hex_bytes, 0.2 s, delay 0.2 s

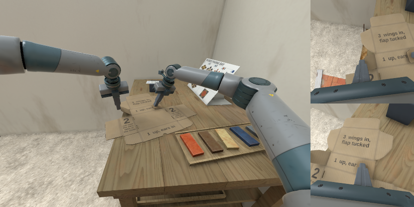R 4 363 655, -37 90 24, 86 22 47, 0. L -215 329 559, -11 93 36, 92 -3 38, 0. Base. Head -8 28. Camera 388, 0 48 88, 100 0 0

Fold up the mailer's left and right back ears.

800800800800800800FFF7F09548567657FA7F7FFF800800800800800
